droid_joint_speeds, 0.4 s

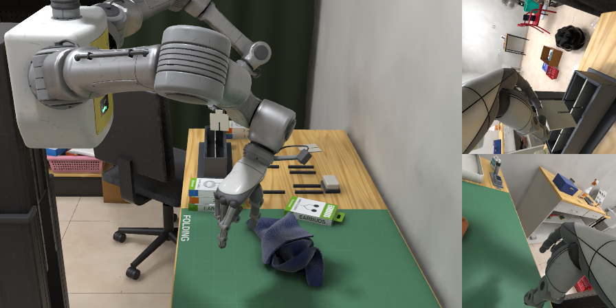R joints 96 69 -109 129 107 -92 -153, 445 -337 1014, -1 0 -100, -72 -70 1, 53, tips 11 4 134, 16 99 135, 7 47 80, -11 44 71. L joints 77 83 -116 82 -44 94 -29, 414 441 980, -11 -60 -79, 98 -18 0, 7, tips 17 -35 122, 19 -68 124, 7 -48 70, -11 -46 62. Torso joints 793. Base. Camera 387 -1276 1636, 4 90 -43, 100 -3 2

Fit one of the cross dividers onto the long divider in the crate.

[0.00, 0.00, 0.00, -0.01, 0.00, 0.00, 0.00, 0.49, 0.000, 0.000, 0.000, 0.000, 0.000, 0.000, 0.000, 0.000, 0.000, 0.000, 0.000, 0.000, -0.11, 0.12, 0.01, 0.10, 0.17, -0.19, 0.15, 1.00, 0.000, 0.004, 0.002, 0.000, 0.000, 0.000, 0.000, 0.000, 0.000, 0.000, 0.000, 0.000, 0.000, 0.000, 0.000, 0.000]
